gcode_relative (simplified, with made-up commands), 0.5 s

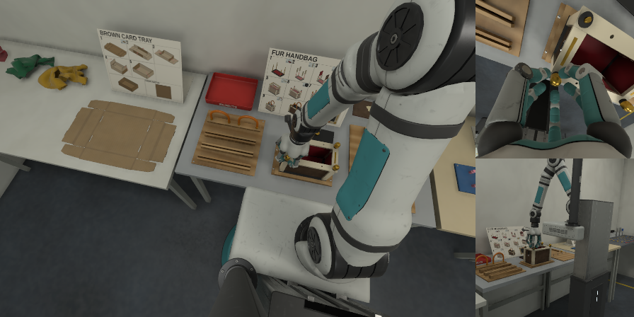R 378 91 162, 0 1 -100, -49 -87 -1, 34, tips 0 -25 147, 24 -8 146, 15 20 147, -14 20 147, -24 -7 147. Base. Camera -1 202 938, 38 9 -92, 24 -97 0

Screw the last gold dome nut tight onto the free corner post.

G91 G1 X12.1 Y-43.6 Z37.4 A0.0 B0.1 C18.6 S34.0
